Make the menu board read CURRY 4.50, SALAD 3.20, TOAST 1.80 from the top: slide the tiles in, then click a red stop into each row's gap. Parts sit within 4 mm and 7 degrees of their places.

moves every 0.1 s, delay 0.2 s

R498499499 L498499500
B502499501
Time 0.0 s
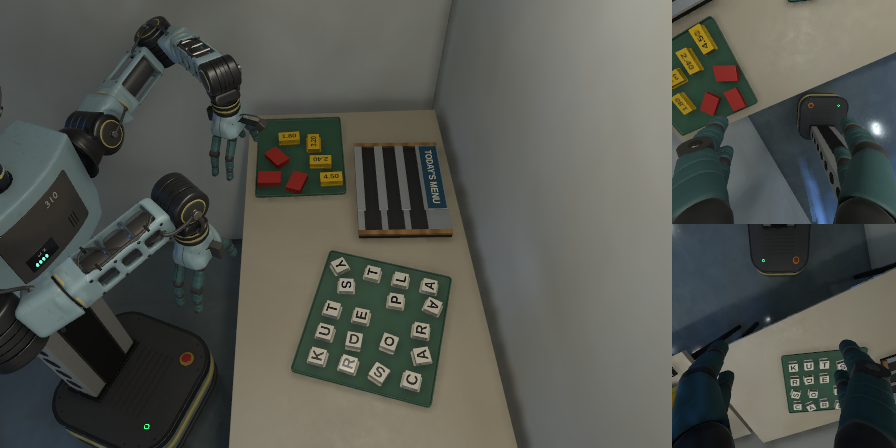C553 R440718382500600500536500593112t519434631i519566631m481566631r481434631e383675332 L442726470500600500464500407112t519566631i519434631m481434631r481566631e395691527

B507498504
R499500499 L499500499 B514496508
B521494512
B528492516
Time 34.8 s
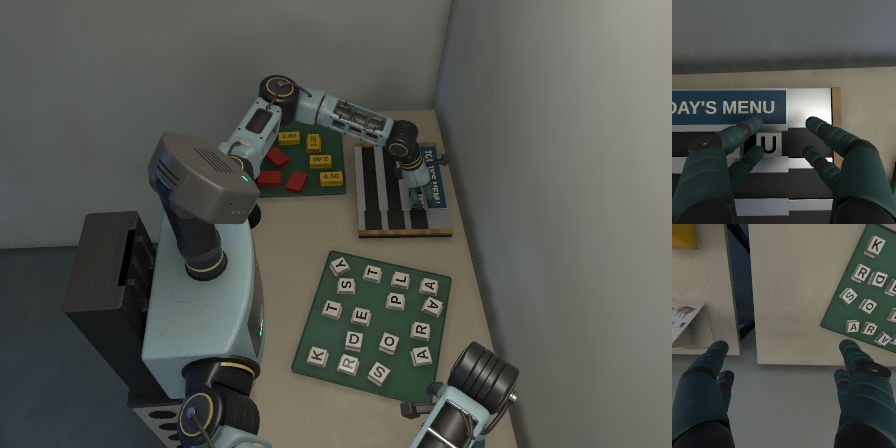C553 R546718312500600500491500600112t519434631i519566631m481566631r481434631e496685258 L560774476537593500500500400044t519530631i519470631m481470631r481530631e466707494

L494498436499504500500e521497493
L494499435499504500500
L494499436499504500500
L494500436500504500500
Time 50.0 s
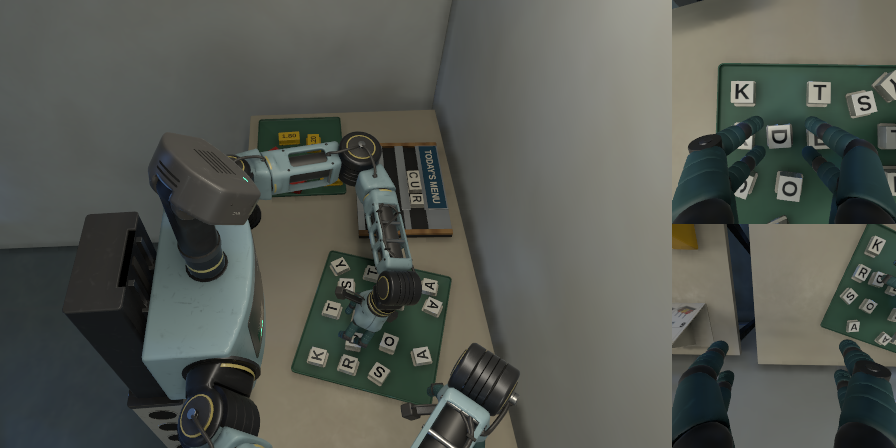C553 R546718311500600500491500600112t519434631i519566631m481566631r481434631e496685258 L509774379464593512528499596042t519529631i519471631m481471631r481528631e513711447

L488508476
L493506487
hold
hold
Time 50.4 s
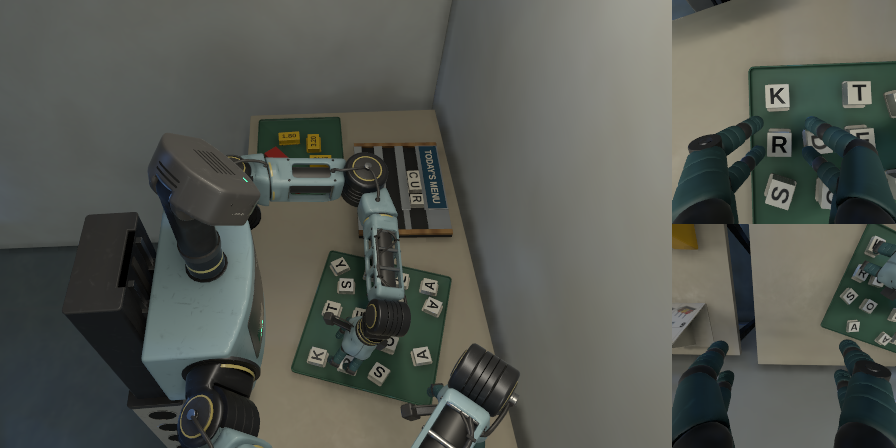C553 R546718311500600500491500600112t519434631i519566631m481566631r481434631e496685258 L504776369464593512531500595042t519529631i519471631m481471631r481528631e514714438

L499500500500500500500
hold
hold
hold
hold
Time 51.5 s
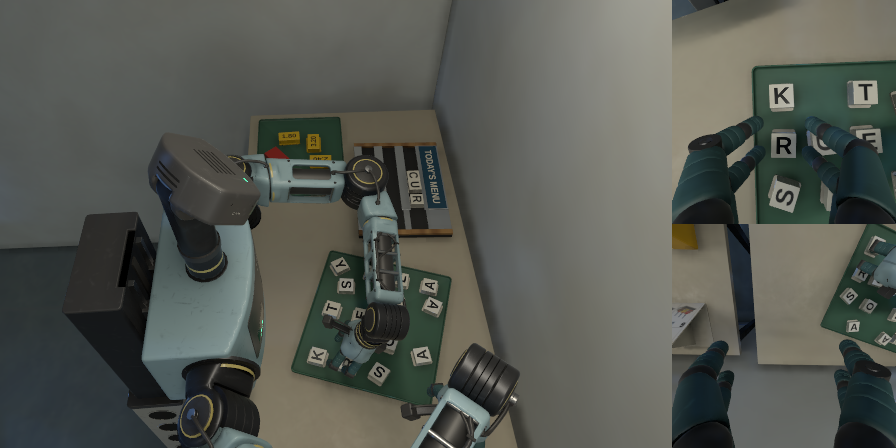C553 R546718311500600500491500600112t519434631i519566631m481566631r481434631e496685258 L504777369464593512531500595042t519529631i519471631m481471631r481528631e514714438

L499514501500501500500
L498519501
L499519501
L499516501
L499511501
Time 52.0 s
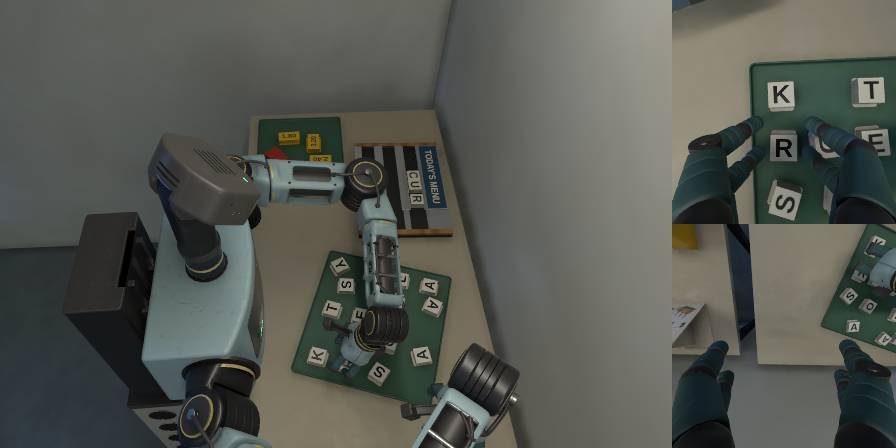C553 R546718311500600500491500600112t519434631i519566631m481566631r481434631e496685258 L504782369464593512532500595042t519529631i519471631m481471631r481528631e514717437

L499506501
hold
hold
hold
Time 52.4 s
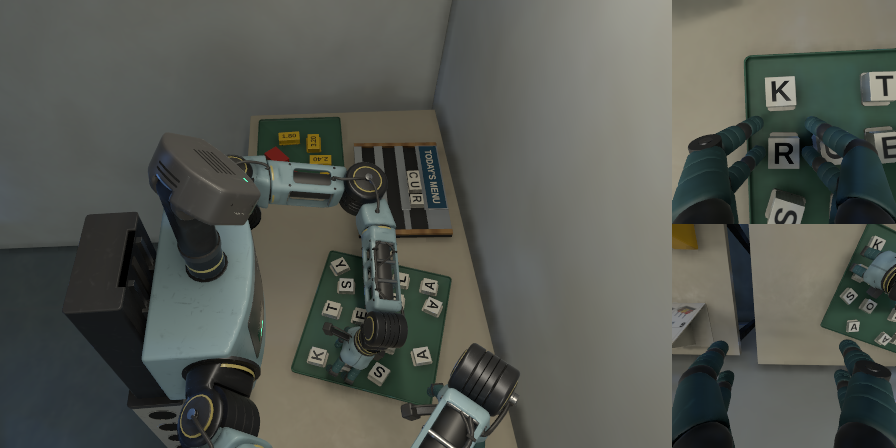C553 R546718311500600500491500600112t519434631i519566631m481566631r481434631e496685258 L504785369464593512532500595042t519529631i519471631m481471631r481528631e514719437

Lt500495500i500505500m500505500r500495500
hold
Lt500495500i500505500m500505500r500495500
Lt500495500i500505500m500505500r500496500
Lt500498499i500504499m500505499r500496499
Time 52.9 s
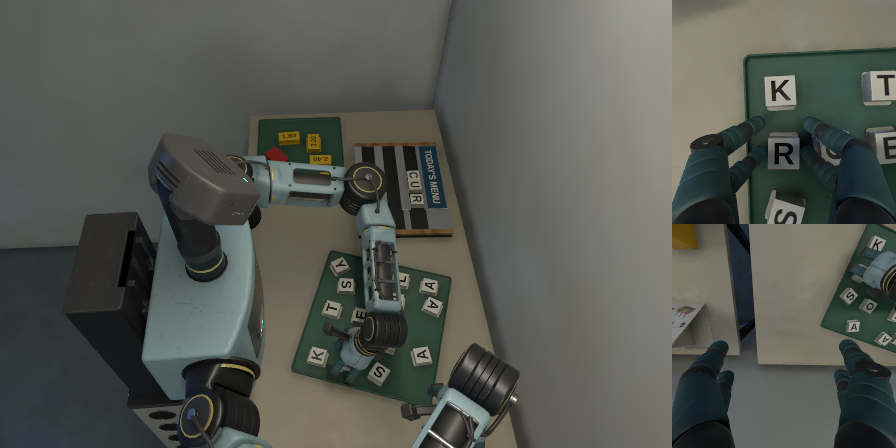C553 R546718311500600500491500600112t519434631i519566631m481566631r481434631e496685258 L504785369464593512532500595033t519524631i519475631m481475631r481525631e514719437

Lt500495498i500508497m500510497r500491497
L499498501i500507498m500510497r500490497
L499489501m500510497
L499479502500499500500e502487503
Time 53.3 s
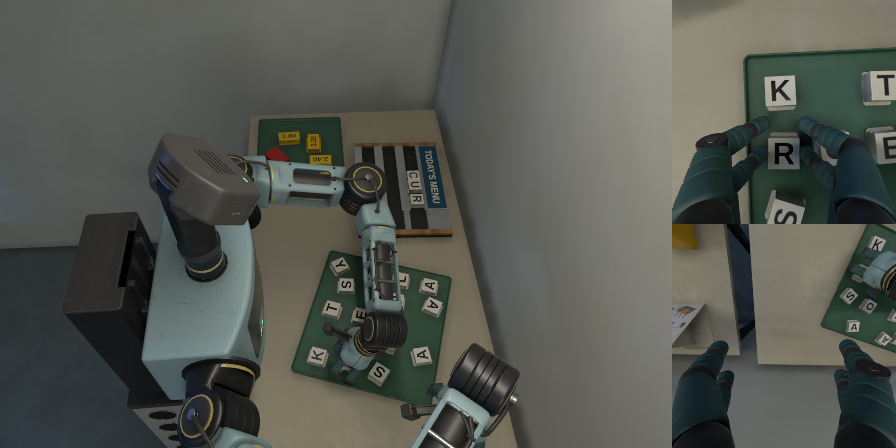C553 R546718311500600500491500600112t519434631i519566631m481566631r481434631e496685258 L504785369464593512532500595024t519520630i519481630m481476631r481524631e514719437

L502473506500492500500
L505474512500484500500
L510478521500472500500
L515483531500463501500
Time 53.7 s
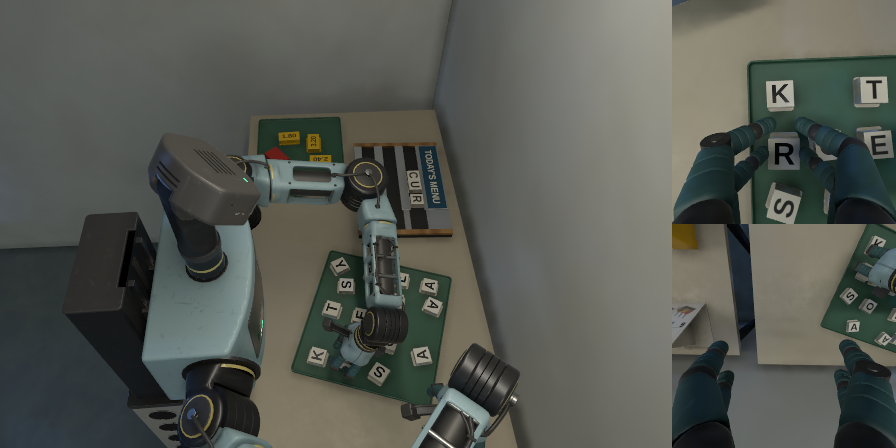C553 R546718311500600500491500600112t519434631i519566631m481566631r481434631e496685258 L505779370464593511527500596018t519518629i519484629m481476631r481524631e514714440

L521488540500457501500
L524493547500455501500
L526497551500455500500e468493561
L526499552500455500500
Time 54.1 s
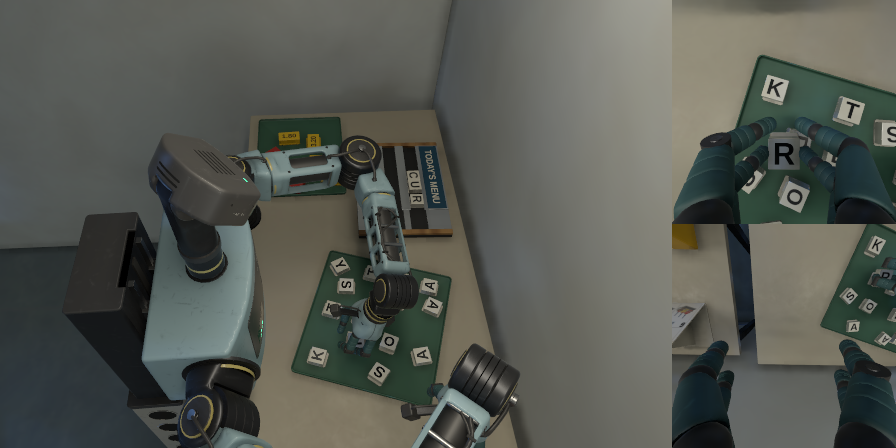C553 R546718311500600500491500600112t519434631i519566631m481566631r481434631e496685258 L510773380463593494485500599018t519518629i519485629m481476631r481524631e508713459

L526499552500455500500
L526499551500455500500
L526500551501455500500
L526500551501455500500
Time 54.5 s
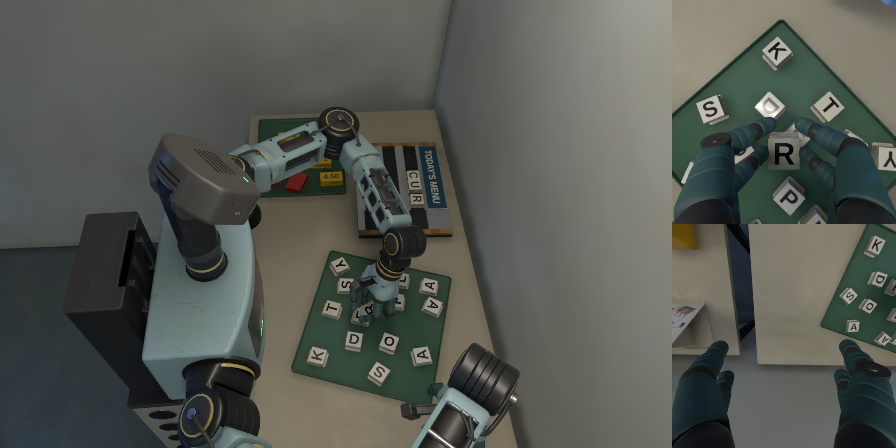C553 R546718311500600500491500600112t519434631i519566631m481566631r481434631e496686258 L520773397471592475436500577018t519518629i519485629m481477631r481524631e494711477

L526500551501455500500
L526500551500455500500
L526500551500455500500
L526500550500455500500e467494517
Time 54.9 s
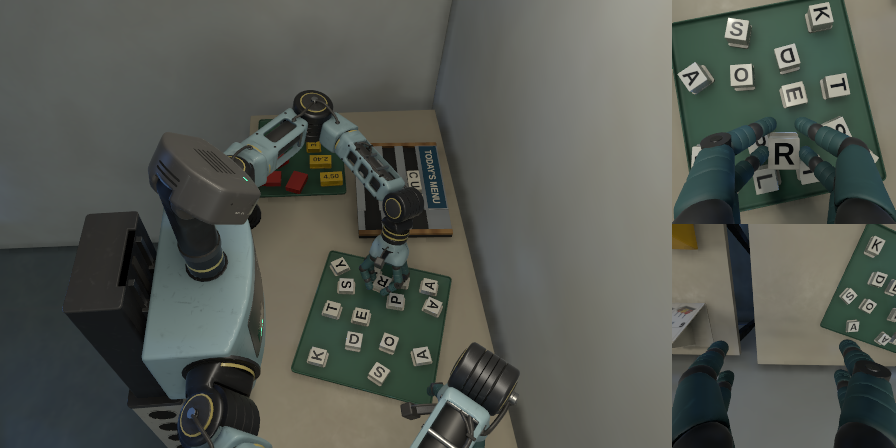C553 R546718312500600500491500600112t519434631i519566631m481566631r481434631e496686258 L530773417490593464404500527018t519518629i519485629m481477631r481524631e480710488

L526500550501455500500e473495512
L526499549501455500500e476494510
L525499549501454500500
L525499549501454500500
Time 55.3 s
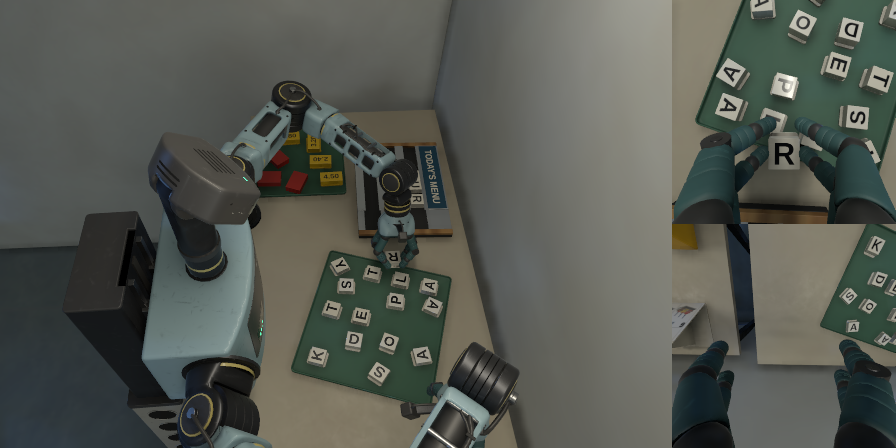C553 R546718312500600500491500600112t519434631i519566631m481566631r481434631e496686258 L539773432507593463402499480018t519518629i519485629m481477631r481524631e470709493

L526500549501455499500
L526500548501455499500
L526501548501455499500
L526503547501454500500
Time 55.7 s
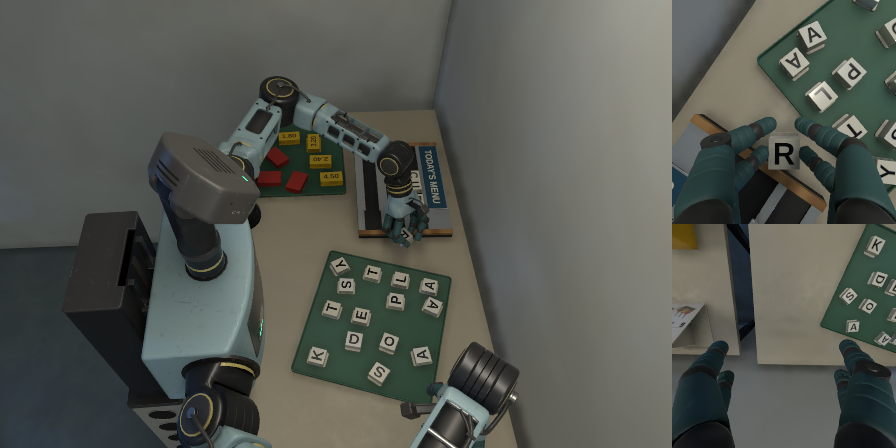C553 R546718312500600500491500600112t519434631i519566631m481566631r481434631e496685258 L549773451527593474431499428018t519518629i519485629m481477631r481524631e465708494

L524506542501454500500
L520508535501456500500
L515510525501464499500
L510509517501473499500
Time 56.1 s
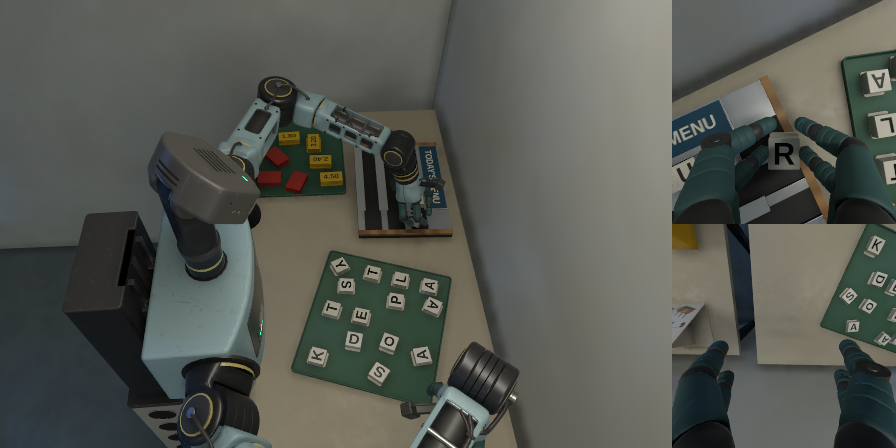C553 R546718312500600500491500600112t519434631i519566631m481566631r481434631e496685258 L557775465535593489472499404018t519518629i519485629m481477631r481524631e466709494

L505507508501485499500
hold
hold
hold
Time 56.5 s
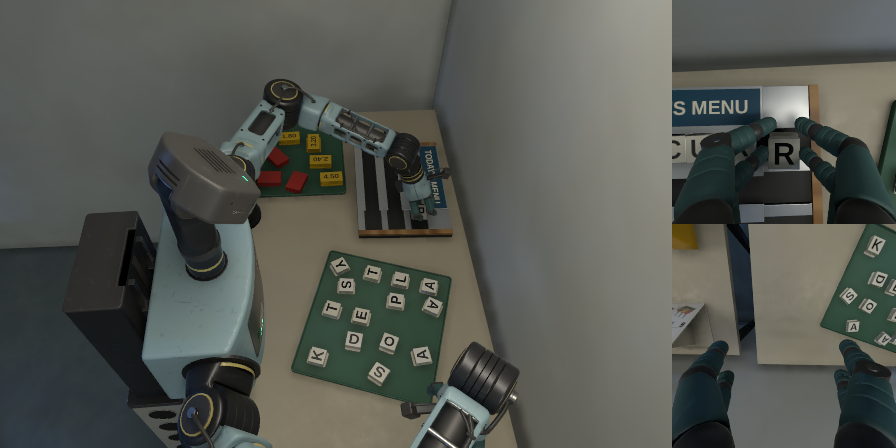C553 R546718312500600500491500600112t519434631i519566631m481566631r481434631e496685258 L561778472537593500502499400018t519518629i519485629m481477631r481524631e468710493

hold
hold
L499499499
L499499498e504497499
hold
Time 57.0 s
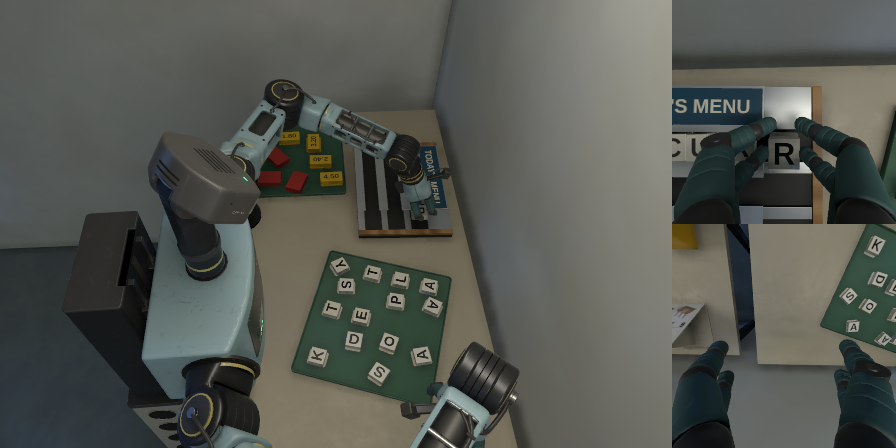C553 R546718312500600500491500600112t519434631i519566631m481566631r481434631e496685258 L561778471537593501502500400018t519518629i519485629m481477631r481524631e468710493

hold
hold
hold
L500504500
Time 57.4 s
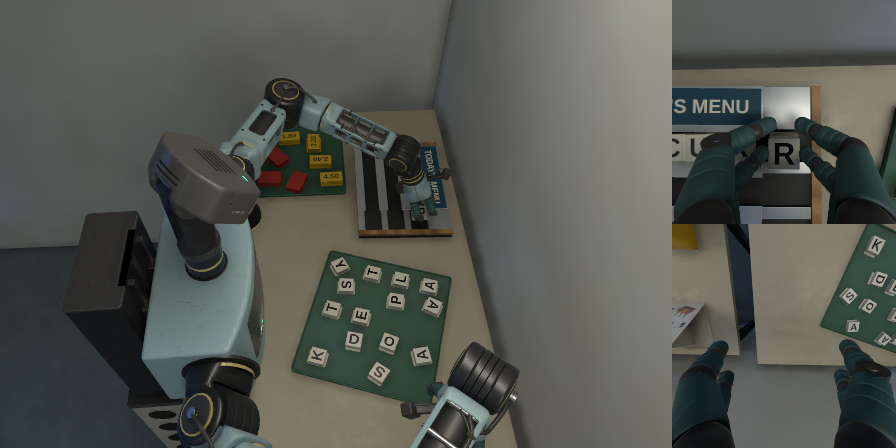C553 R546718312500600500491500600112t519434631i519566631m481566631r481434631e496685258 L561778471537593501502500400018t519518629i519485629m481477631r481524631e469709493

L500509500
L500512500
L499511499
L499509499
L498507500
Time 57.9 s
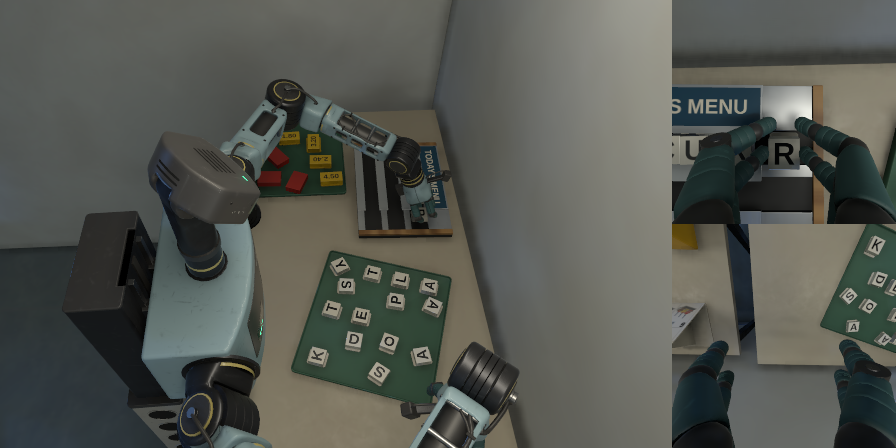C553 R546718312500600500491500600112t519434631i519566631m481566631r481434631e496685258 L561781471537593501502500400018t519518629i519485629m481477631r481524631e470710493

hold
L499501500
hold
hold
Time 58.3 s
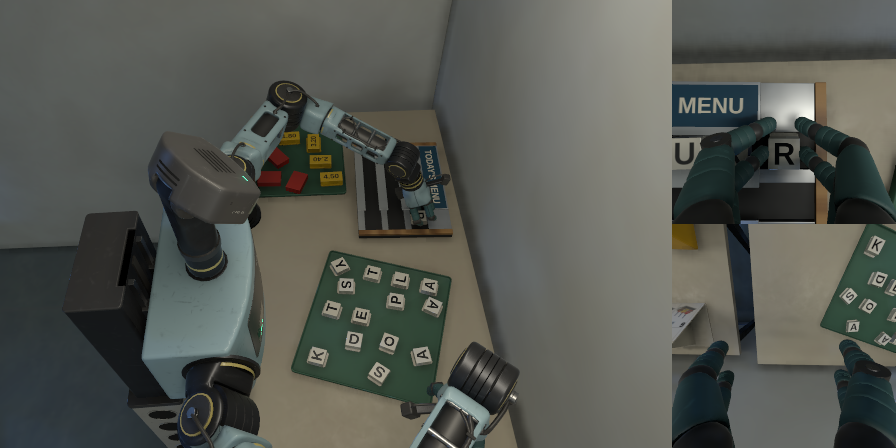C553 R546718312500600500491500600112t519434631i519566631m481566631r481434631e496685258 L561783471537593501502500400018t519518629i519485629m481477631r481524631e470710493

hold
L499500506
L499500513
L499500524
L499500531
L499500533
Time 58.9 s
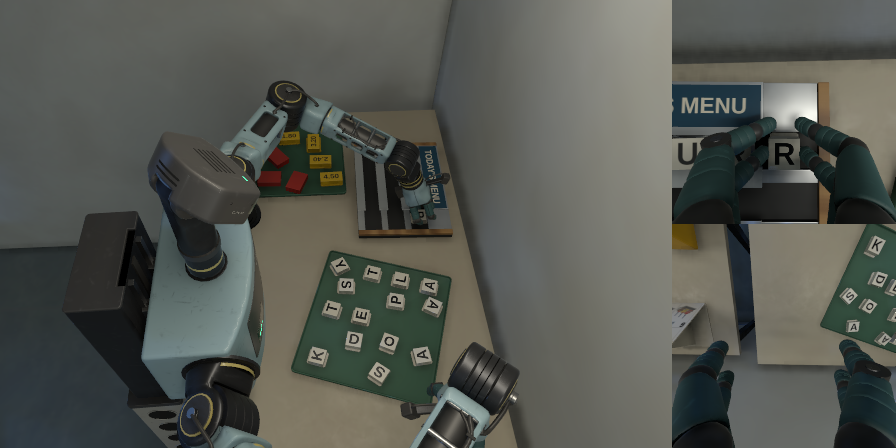C553 R546718312500600500491500600112t519434631i519566631m481566631r481434631e496685258 L561783474537593501502500400018t519518629i519485629m481477631r481524631e469710493

L499500529
L499500519
hold
hold
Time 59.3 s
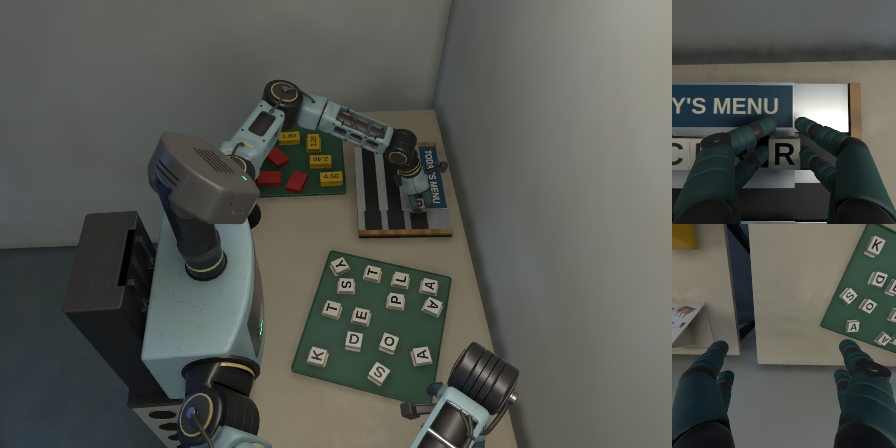C553 R546718312500600500491500600112t519434631i519566631m481566631r481434631e496685258 L561783484537593500502500400018t519518629i519485629m481477631r481524631e467710494

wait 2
Lt500503501i500497501m500505499r500494499
Lt500508502i500490502m500498500r500501500
Lt500511502i500486502m500494500r500505500
Lm500493500r500506500
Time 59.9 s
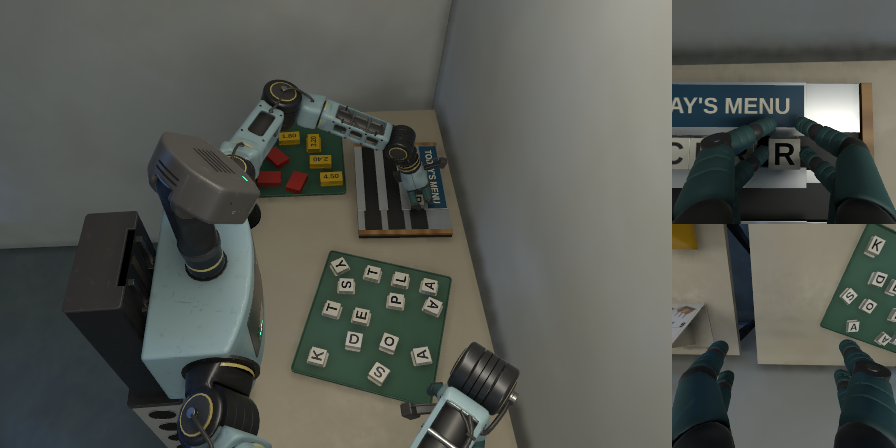C553 R546718312500600500491500600112t519434631i519566631m481566631r481434631e496685258 L560783485537593501502500400020t519520630i519483629m481477631r481524631e467710494

Lt500505500m500494500r500505500
Lm500497500r500502500
hold
L499497500i500499500
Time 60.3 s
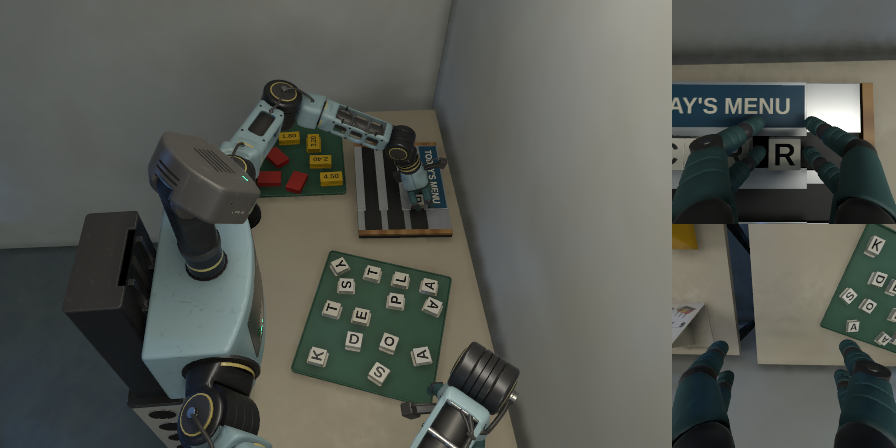C553 R546718312500600500491500600112t519434631i519566631m481566631r481434631e496685258 L561783485537593501502500400042t519530631i519471631m481470631r481530631e467710494

L499488499
L498478499500501500500
L495475496500507500500
L490478493500516500500
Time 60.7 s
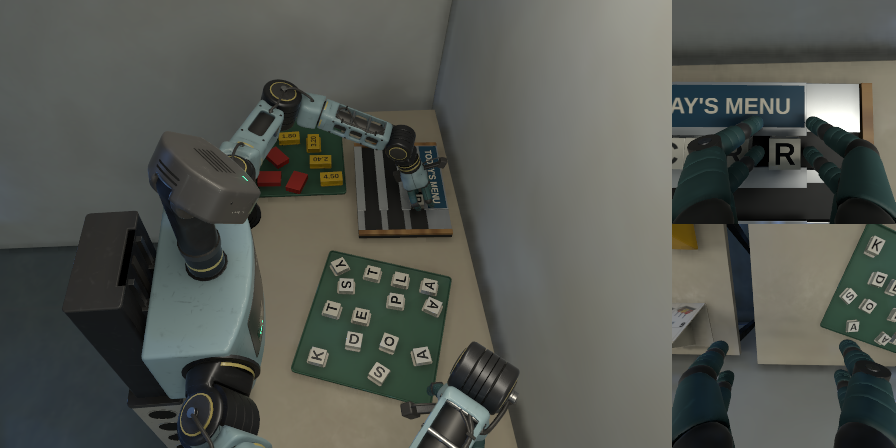C553 R546718312500600500491500600112t519434631i519566631m481566631r481434631e496685258 L561781485538593501502500400044t519530631i519470631m481470631r481530631e466710494

L483484486500528500500
L477488481500537500500
L470492474500543500500
L464495470500545500500
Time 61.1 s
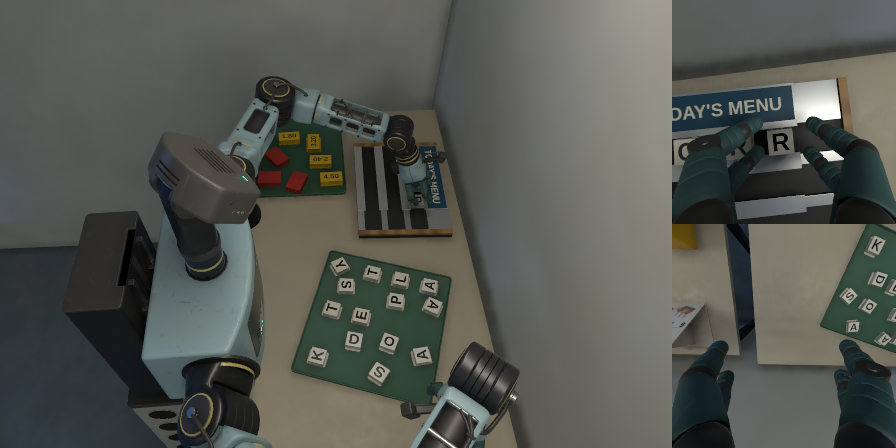C553 R546718312500600500491500600112t519434631i519566631m481566631r481434631e496685258 L557774482537593493481500402044t519530631i519470631m481470631r481530631e461708495

L461497467499546500500
L460499466499546501500
L460500465499546501500
L460500465500546501500
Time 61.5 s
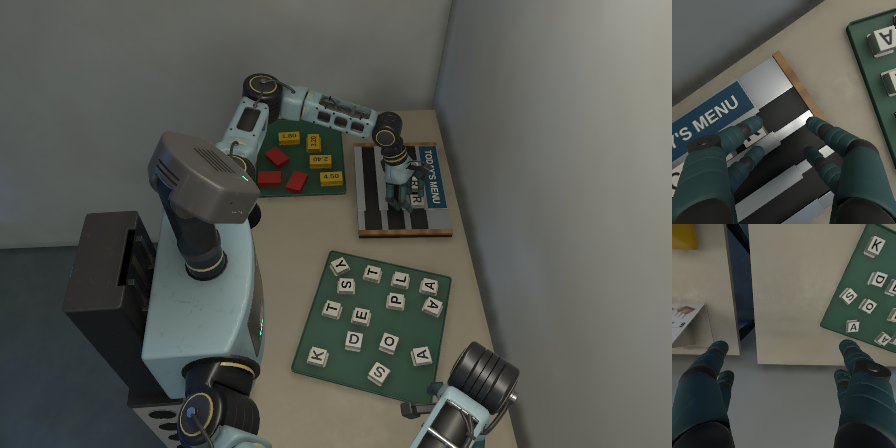C553 R546718312500600500491500600112t519434631i519566631m481566631r481434631e496685258 L545773472529593476434501425044t519530631i519470631m481470631r481530631e454708496

L460500465500546501500
L460500465499546501500
L460500464499546501500
L460500464499546501500
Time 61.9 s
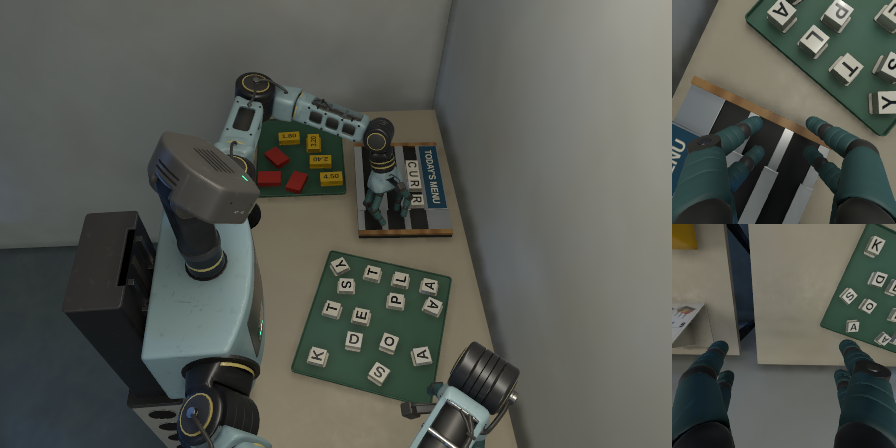C553 R546718312500600500491500600112t519434631i519566631m481566631r481434631e497685258 L530773458510593465403501475044t519530631i519470631m481470631r481530631e452707497

L460499464500546501500
L460500464500546501500
L460501464500546501500e517501499
L461503464500546501500e520501498
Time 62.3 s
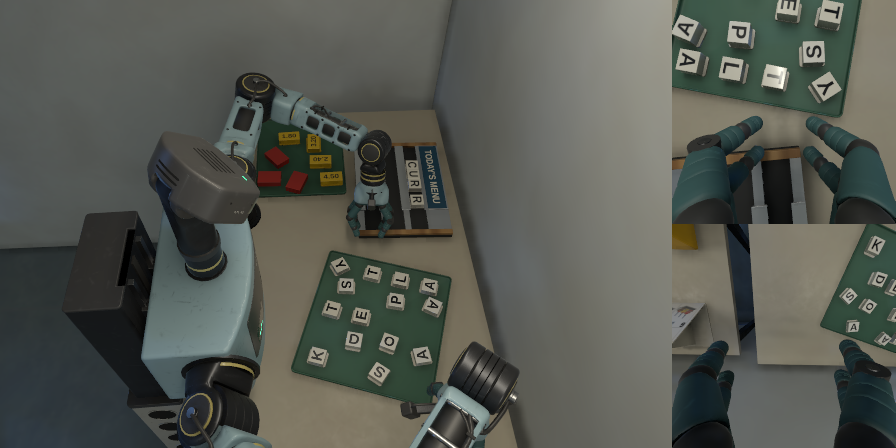C553 R546718312500600500491500600112t519434631i519566631m481566631r481434631e497685258 L518773448493593464402501522044t519530631i519470631m481470631r481530631e453708497

L465505468500546501500e525502496
L469507473500545501500e528505494
L477508480500537501500e526504494
L484508486500527501500
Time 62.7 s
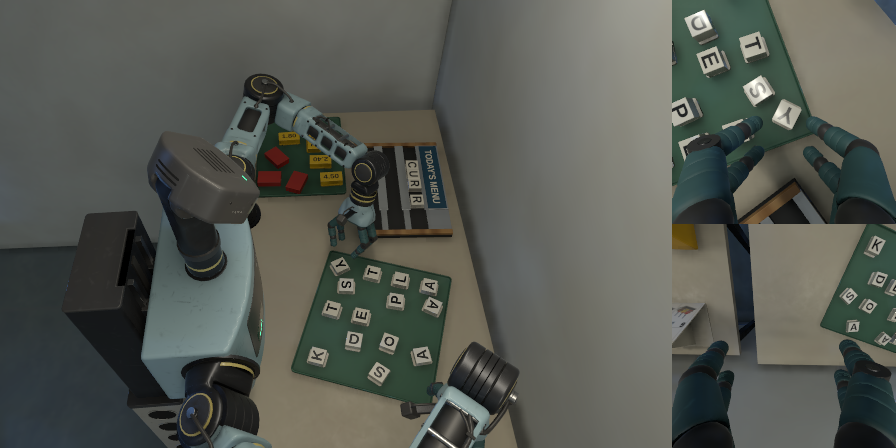C553 R546718312500600500491500600112t519434631i519566631m481566631r481434631e497685258 L504774435473593475432500574044t519530631i519470631m481470631r481530631e460708496

L491506492500515501500
L495503496
hold
hold
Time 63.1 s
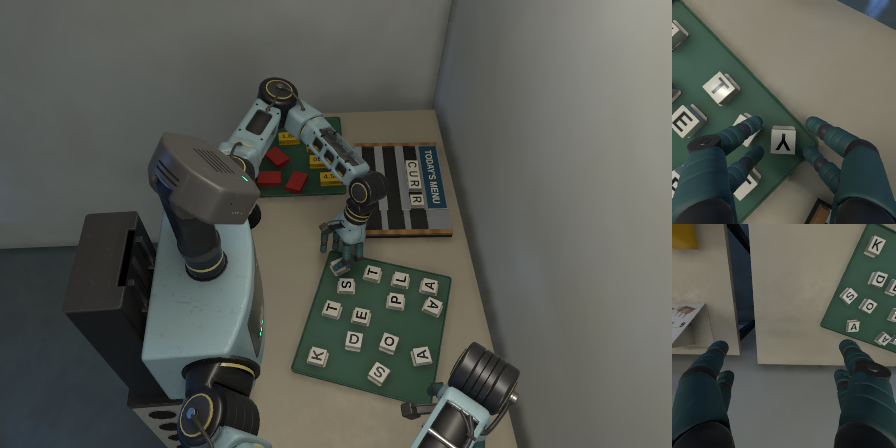C553 R546718312500600500491500600112t519434631i519566631m481566631r481434631e497685258 L501777432467593482452500588044t519530631i519470631m481470631r481530631e466709494

hold
L499507501
L499514501500501500500
L499520501
L499520500
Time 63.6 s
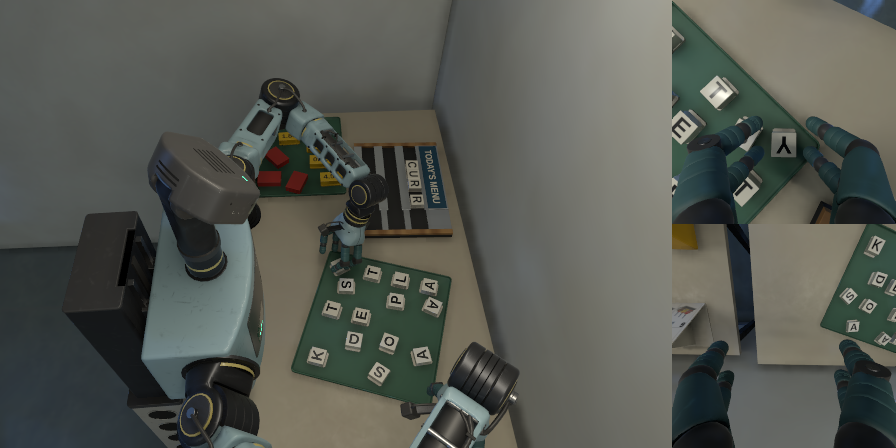C553 R546718312500600500491500600112t519434631i519566631m481566631r481434631e496685258 L500778432467593483452499588044t519530631i519470631m481470631r481530631e466710494

L500516500
L500511499
hold
L499502500
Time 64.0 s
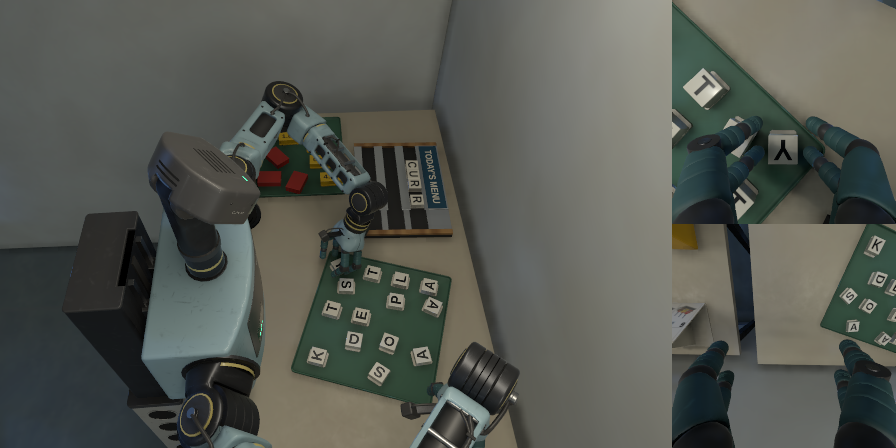C553 R546718312500600500491500600112t519434631i519566631m481566631r481434631e497685258 L500785432466593483453499588044t519530631i519470631m481470631r481530631e467712493

hold
hold
hold
Lt500495500i500505500m500505500r500495500
hold
